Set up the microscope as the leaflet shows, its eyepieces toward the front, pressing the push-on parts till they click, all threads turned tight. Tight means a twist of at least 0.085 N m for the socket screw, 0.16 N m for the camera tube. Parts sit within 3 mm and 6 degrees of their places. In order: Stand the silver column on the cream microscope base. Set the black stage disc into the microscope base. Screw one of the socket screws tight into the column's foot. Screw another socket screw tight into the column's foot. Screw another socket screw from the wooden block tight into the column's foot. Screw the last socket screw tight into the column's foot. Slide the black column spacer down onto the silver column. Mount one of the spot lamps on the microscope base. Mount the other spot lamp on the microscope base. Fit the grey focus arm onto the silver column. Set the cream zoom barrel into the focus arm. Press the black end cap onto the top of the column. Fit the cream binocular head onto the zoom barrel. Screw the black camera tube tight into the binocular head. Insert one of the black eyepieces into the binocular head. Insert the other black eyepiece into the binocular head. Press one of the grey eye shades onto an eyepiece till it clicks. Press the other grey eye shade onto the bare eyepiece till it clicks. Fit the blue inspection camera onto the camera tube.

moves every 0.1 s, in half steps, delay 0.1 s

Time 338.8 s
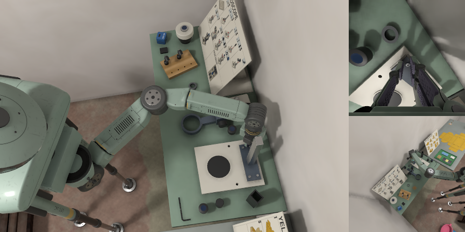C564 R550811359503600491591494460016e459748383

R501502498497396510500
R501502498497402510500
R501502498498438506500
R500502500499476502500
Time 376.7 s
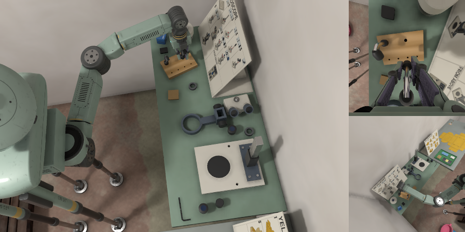C564 R484794461499600501596500528020e401744429

R547484398498524500500
R545488398498524500500
R543490400498522500500
R545492400498522500500
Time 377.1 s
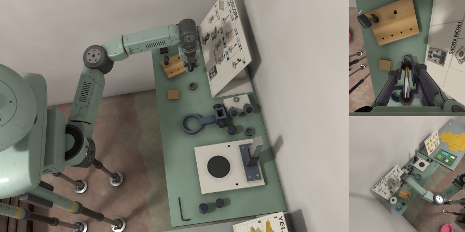C564 R494790438499600500600501509020e406741427

R545496400500524500500
R545498398500524500500
R545500398498524500500
R545502398498524500500
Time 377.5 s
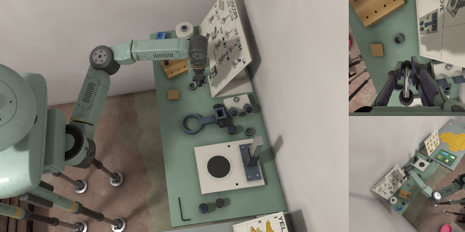C564 R502789419499600501600501494020e415740424

R547506398498524500500e555508478
R545506400500524500500e555510476
R545508398500524500500
R545510398500524500500
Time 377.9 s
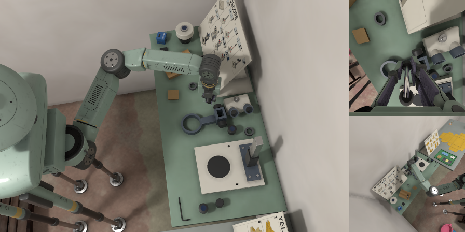C564 R513791396499600501597501475020e427741419

R545516398500524500500
R543520402498524500500
R543526402498524500500
R543534406500524498500
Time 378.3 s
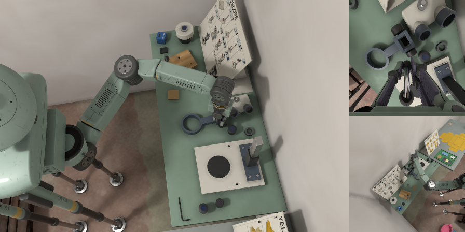C564 R521794378498600500592502460020e440743410

R535548421500522498500
R528560433500520498500
R517554459498512500500
R507538482500506500500
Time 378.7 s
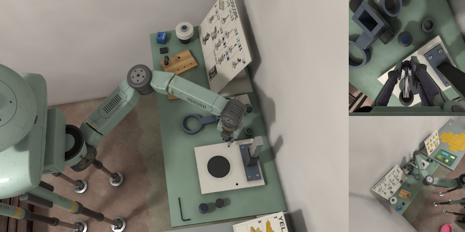C564 R528804362499600501585502447020e449748403

R504518496
hold
hold
R498500502
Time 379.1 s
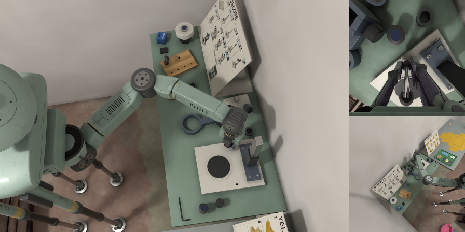C564 R528808361499600501584502446020e450749403

hold
R500502502498500502500
R502506500496502502500
R502508500496502502500
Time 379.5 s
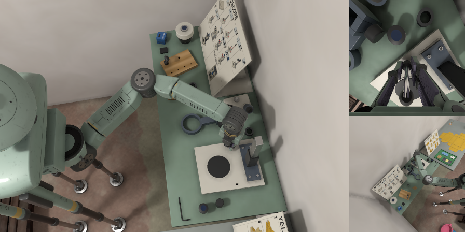C564 R528809361498600500584502445020e450750403

R500510500498500502500
hold
R500506500
hold
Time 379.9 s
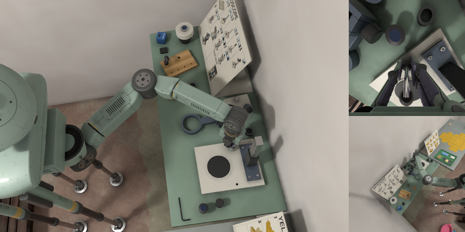C564 R528810361497600499584502445020e450751403

hold
hold
R500502500
R500506502
R500512502
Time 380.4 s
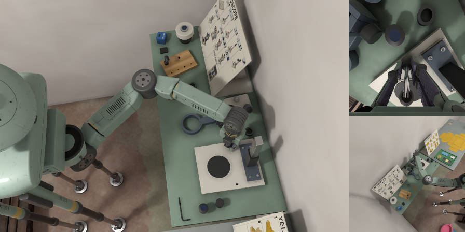C564 R529811361497600499584502445020e450751403

R500512502
R500510502
R500506502
hold
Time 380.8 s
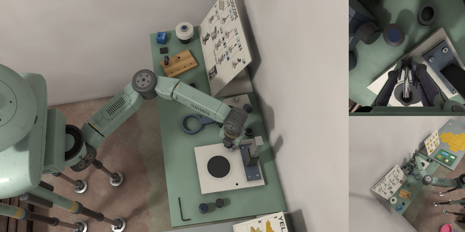C564 R529812361497600499584502445020e450752403

hold
R502506502500500502516
hold
hold
hold
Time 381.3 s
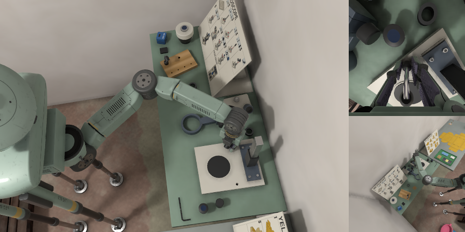C564 R529813361496600499584502445030e450752403

R500504500
hold
hold
hold
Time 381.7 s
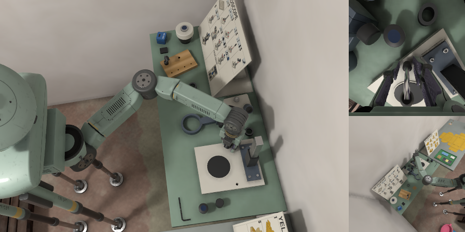C564 R529813361497600499584502445035e450752403

R502490500
R502472500
R502446500
R502430502
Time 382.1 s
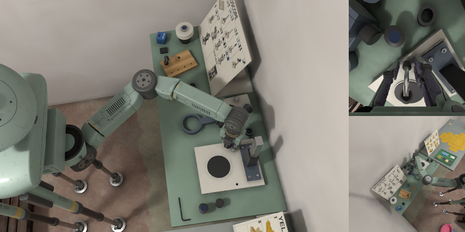C564 R529809361496600499584502445036e450750402

R502424502
R500426504500500500510
R487438524500494500500
R472450547500486500500
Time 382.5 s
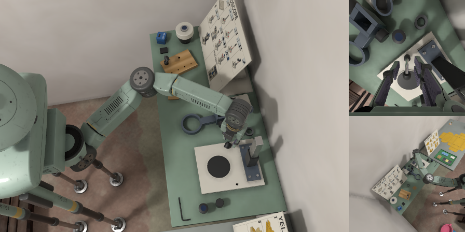C564 R529794362497600499584502445036e449742402

R457470574500480500500
R447482588500476500500e432496558
R441492594500474500500
R441496594500474500500
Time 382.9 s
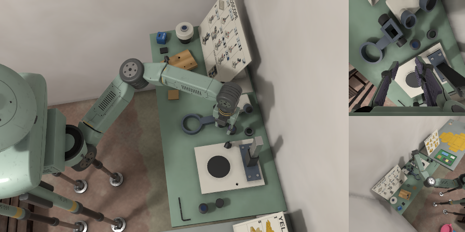C564 R520788378497600498591502458046e436740413

R439496596500474500500
R439496596500474500500
R439498596502474500500
R439498598502474500500
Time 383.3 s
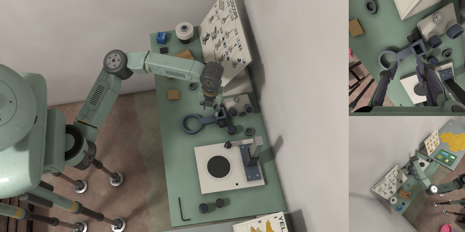C564 R505787400499600498598501478046e419740422

R439498596502474500500
R439498596500474502500
R439500596500474502500
R439500596502474500500
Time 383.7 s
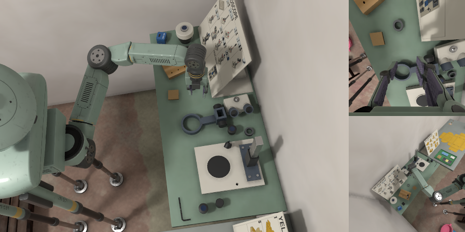C564 R494787417499600498600501495046e404739427

R441500594502474500500e440510514
R439500596502474500500e440506510
R439502596500474500500e446506508
R439502596502474500500
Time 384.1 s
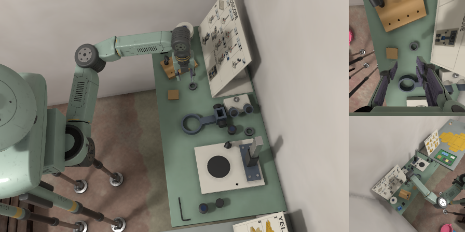C564 R482787437500600499599500513046e392741429

R439502598502474500500
R439502596502474500500
R439504594502474500500
R443508590502474502500
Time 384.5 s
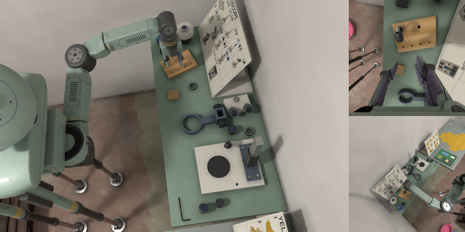C564 R469787457500600499595500532046e383741430

R453508576502478502500
R464508557502484500500
R483504529
R494502510500498500500
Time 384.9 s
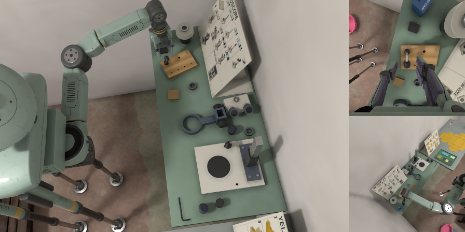C564 R460789471500600500589500545046e381742430

hold
hold
hold
hold
R502512500
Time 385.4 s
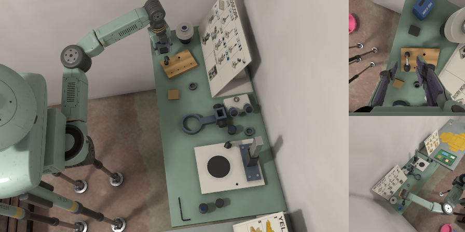C564 R460789471500600500589500545046e381742430

R502528500500502500500
R502548500500502502500
R502560500500502502500
R500566498
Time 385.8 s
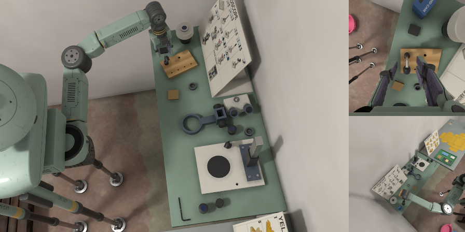C564 R461797471499600500590501544046e381746431

R500566498500502500500
R500558500
R500550500
R500536500
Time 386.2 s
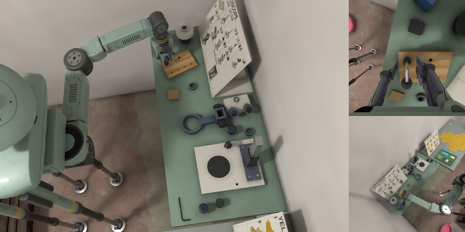C564 R461809471499600500590501543046e380752432

R498522500
hold
R500502500
hold
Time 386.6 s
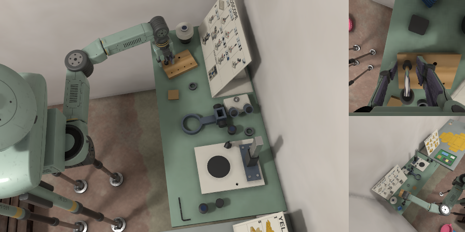C564 R461813471499600500590501543046e380753432

R500500500500500500464
R500500500
hold
hold
hold
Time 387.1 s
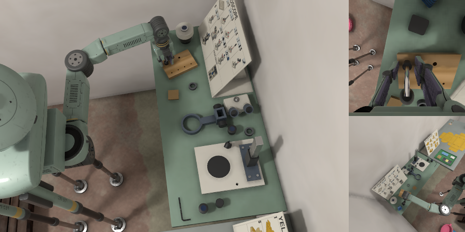C564 R461813471499600500590501543030e380753432

hold
hold
hold
hold
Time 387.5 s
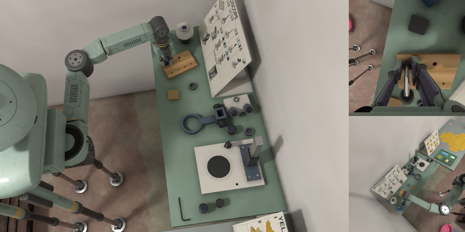C564 R461813471499600500590501543020e380753432

hold
hold
hold
R500488500
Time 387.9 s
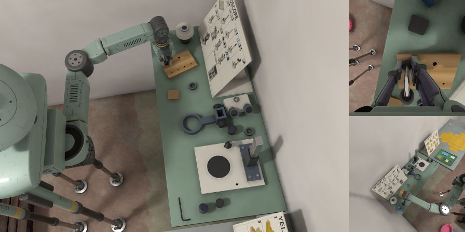C564 R461813471499600500590501543020e380753432

R500476500
R498462496500502500500
R494458486500506500500
R485460467500518500500
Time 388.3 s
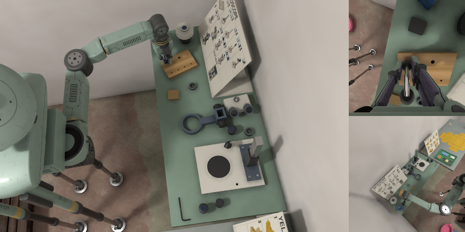C564 R460808471499600500591501542020e379750431

R478472447500528500500e460492495
R482484429498534500500
R493488420498536500500
R505492416498538502500
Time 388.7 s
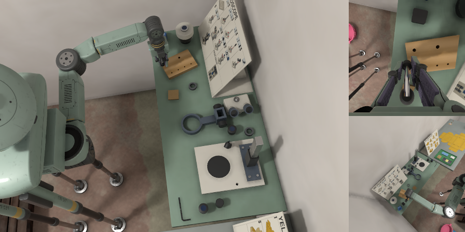C564 R457802459500600500597500523020e371748430

R511494414498540502500
R517496415498540500500
R519496417498538500500
R523496415498538500500
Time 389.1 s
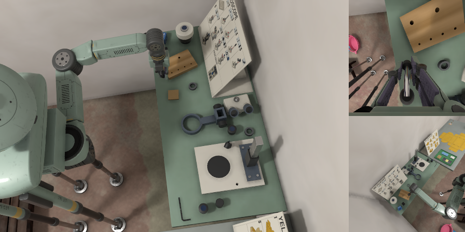C564 R460801439499600500600501492020e371747430

R527496415500538500500
R527496419500538500500
R527496419498538500500
R529498421498538500500
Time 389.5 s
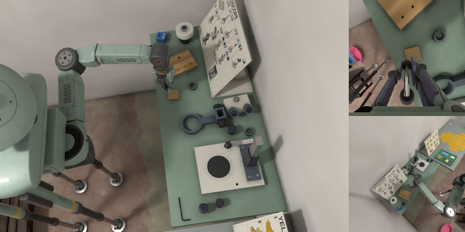C564 R465800424499600501595501468020e376746430

R531500419498538500500e544508504
R533500419500538500500
R533498421500538500500
R533498421500538500500
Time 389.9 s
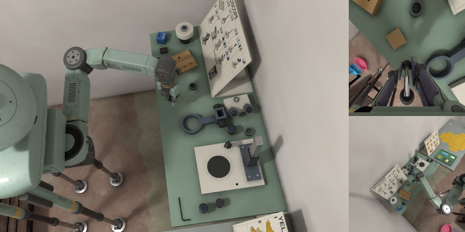C564 R471800407499600501583502444020e386747431

R533498421498538500500
R535500423498538500500
R537500423500538500500
R537500423500538498500
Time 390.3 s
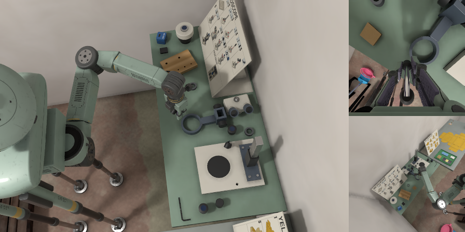C564 R478800391499600501564502423020e400746429

R537500423498538498500
R539500423498538500500
R541500423500538500500
R541500425500538500500e575508473
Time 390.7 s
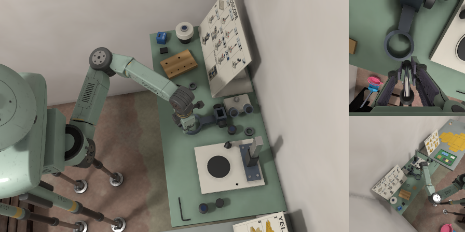C564 R486800375499600501541501409020e415746425

R541502425500538500500
R541502425500538500500
R543502424500538498500
R545502426498538498500
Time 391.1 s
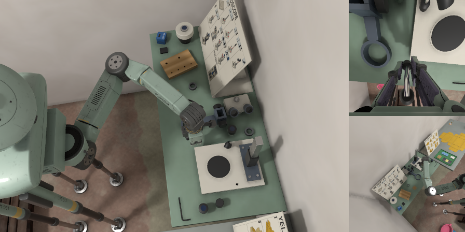C564 R496800357499600502511502401020e431747418

R546502428498538500500
R548502428500538500500
R548502428500538498500
R550504430500538498500
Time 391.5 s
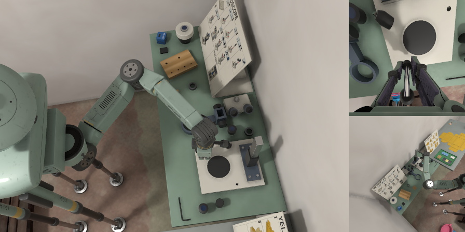C564 R506801342499600501484501401020e445747407

R552504432500538498500
R554506434500538498500
R556506438498538498500
R562508442498538500500
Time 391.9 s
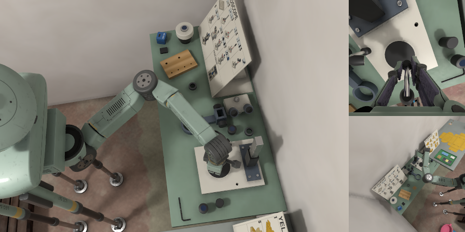C564 R515802330500600501461501408020e456749395

R566510450500538500500
R567516464500536498500
R561518478500532496500
R546522490500522498500
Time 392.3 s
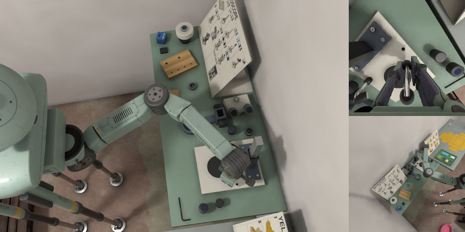C564 R530805321500600501436501423020e465751382

R524522497500510498500
R508514500
hold
R500498502500500500500
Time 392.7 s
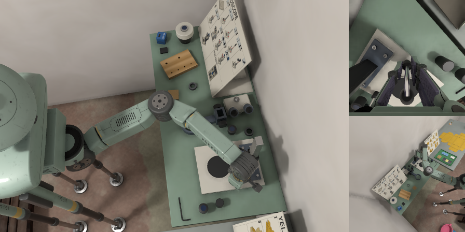C564 R533808320501600501432501426020e466753380

hold
R500500500
hold
hold
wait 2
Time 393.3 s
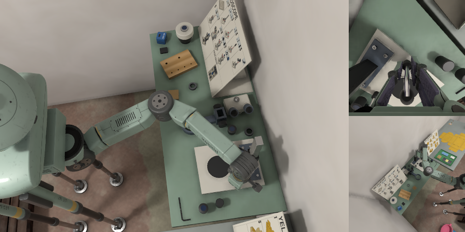C564 R533808320501600501432501426020e466753380

R500500498
hold
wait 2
R500502502
R500506502
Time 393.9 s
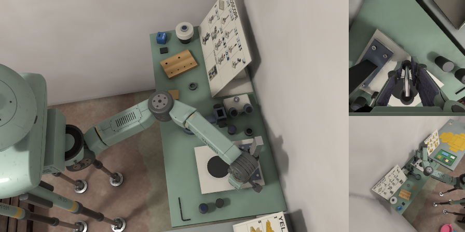C564 R533808320501600501432501426020e466753380

R500510502502500500500
R500510500
R498508498
R500506500
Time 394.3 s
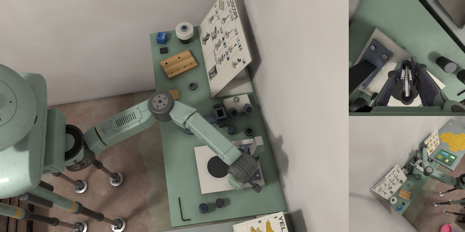C564 R533810320501600502432502426020e466754380

R500502500
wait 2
R500502500
R500506500
R500510498500500502500
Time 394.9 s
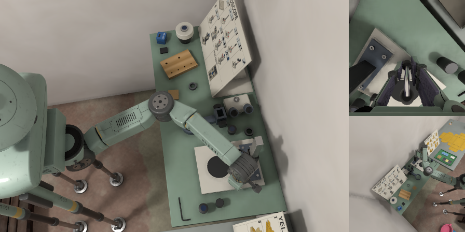C564 R533811320501600502432502426020e466754380

R500512498
R500510498
R500508498
hold
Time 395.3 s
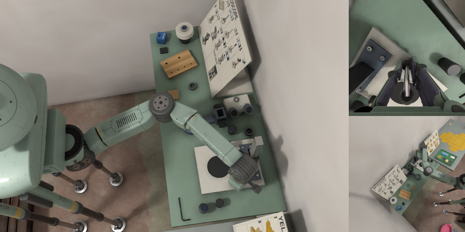C564 R533812320500600502432502426020e466755379

hold
R500504498500500500516
hold
hold
hold
